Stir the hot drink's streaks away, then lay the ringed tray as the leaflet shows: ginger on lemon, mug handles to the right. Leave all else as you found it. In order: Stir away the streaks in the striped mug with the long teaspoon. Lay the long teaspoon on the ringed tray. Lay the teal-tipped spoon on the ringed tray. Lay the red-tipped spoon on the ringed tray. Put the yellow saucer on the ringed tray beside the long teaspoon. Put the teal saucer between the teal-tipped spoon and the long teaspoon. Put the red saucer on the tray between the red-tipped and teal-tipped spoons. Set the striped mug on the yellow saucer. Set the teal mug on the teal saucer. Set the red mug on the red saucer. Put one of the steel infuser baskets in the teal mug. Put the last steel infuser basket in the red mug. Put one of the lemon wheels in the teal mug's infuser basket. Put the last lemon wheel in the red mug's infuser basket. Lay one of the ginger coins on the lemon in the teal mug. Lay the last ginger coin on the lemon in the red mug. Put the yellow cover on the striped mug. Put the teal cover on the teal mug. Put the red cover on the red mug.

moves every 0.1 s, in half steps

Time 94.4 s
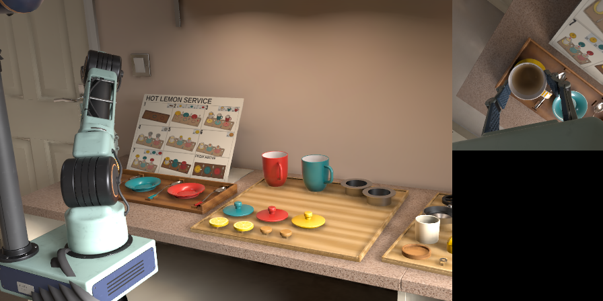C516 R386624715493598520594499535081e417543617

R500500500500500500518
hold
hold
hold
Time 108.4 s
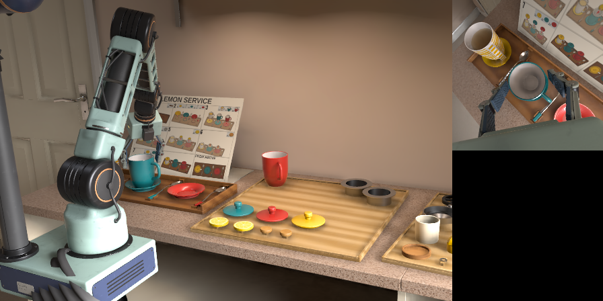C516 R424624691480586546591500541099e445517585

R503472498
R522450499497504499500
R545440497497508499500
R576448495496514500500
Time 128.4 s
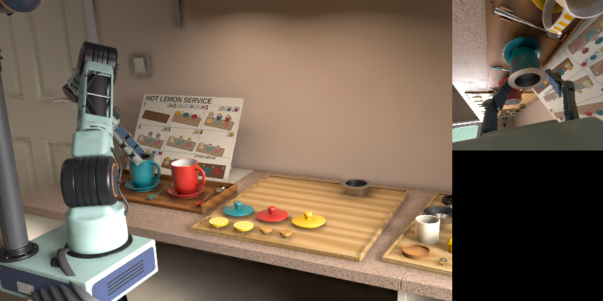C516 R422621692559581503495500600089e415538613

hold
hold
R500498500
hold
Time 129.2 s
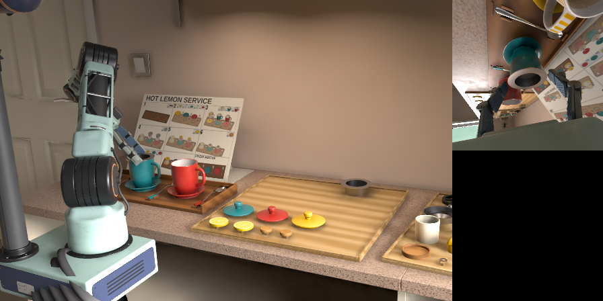C516 R422620692559581503495500600104e415537613

R531456494502498499500
R560460488
R587474482500498500500
R603492478498498501500
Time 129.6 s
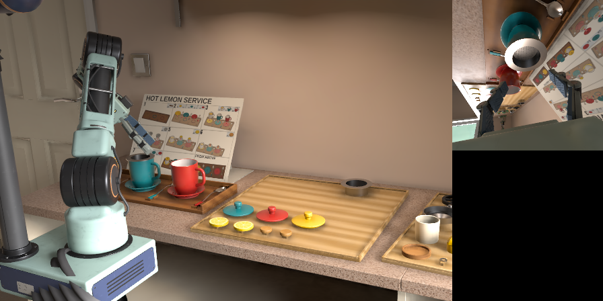C516 R434612689559581504493500600104e421530607

R607504477498496501500
R611506477500496500500
R609504476
R608504475500498500500
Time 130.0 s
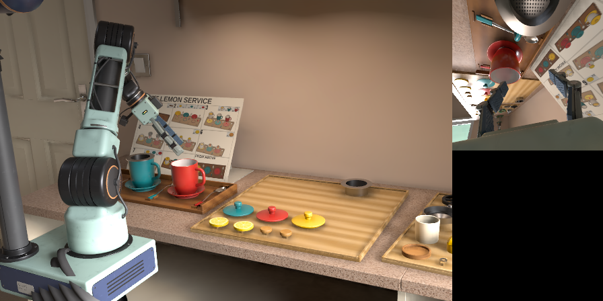C516 R458613684559581505491500600104e431524599

R607506477500496500500
R607506477500496500503
R609506476500496500503
R607504477
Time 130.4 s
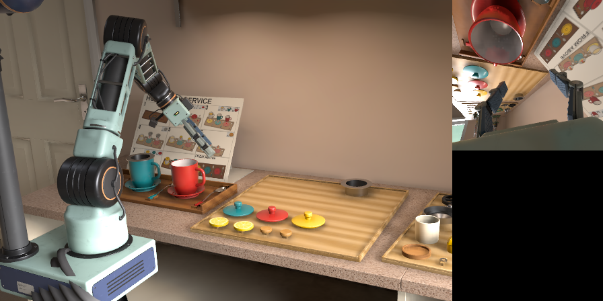C516 R482614678558581507488500599107e439521593

R609504476500498500500
R607506477500496500500
R609506476
R610506475500496500500e547508485
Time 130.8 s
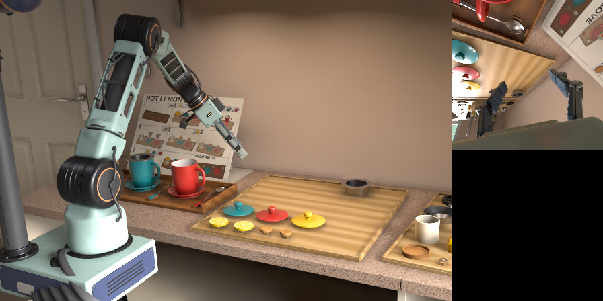C516 R505615673558581508486500599107e447521590

R608506479e548510484
R609504476502496499500
R607504477
R609504476500498500500
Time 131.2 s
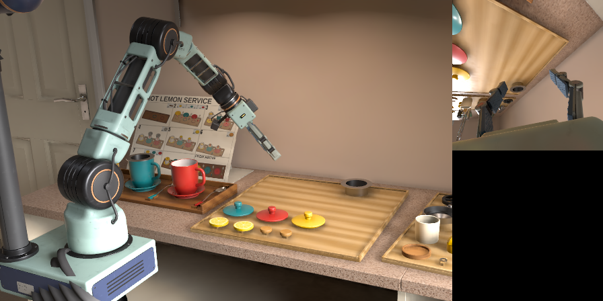C516 R529616667558581510483500599107e458524587

R608506479500496500500
R607506477
R609504476502496499500
R610506478502496499500
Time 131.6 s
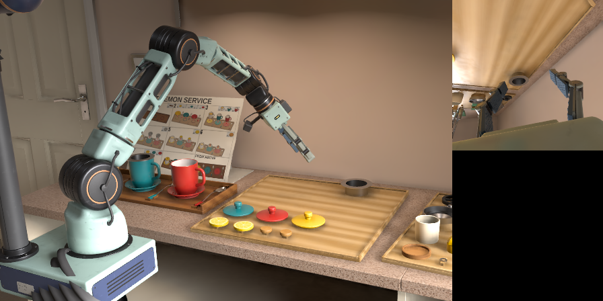C516 R553617662557581511481500598107e469530585

R608506479502496499500
R605506478
R605510478501496497500
R599518480
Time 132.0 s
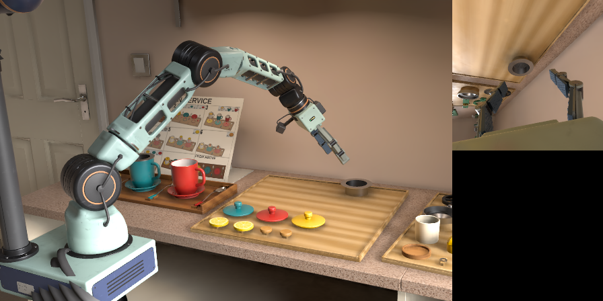C516 R576619656557581513478500598107e481540583

R570532485
R538540494502498499500
R513530499
R503514501
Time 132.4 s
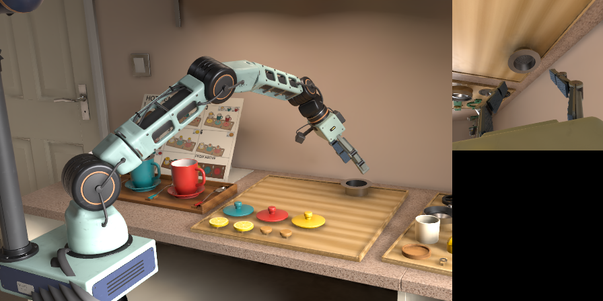C516 R587626654557581514477500597107e488549583

hold
hold
R500500500
hold
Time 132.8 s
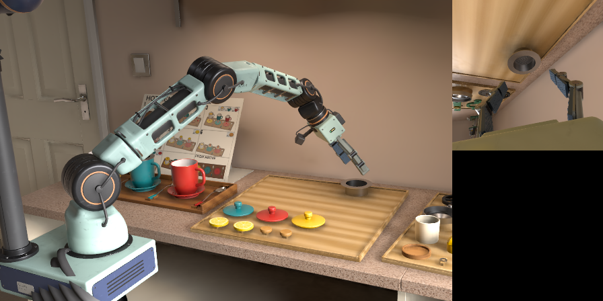C516 R587626654557581514477500597107e487549583

hold
R500516500
R502532499
R502550499
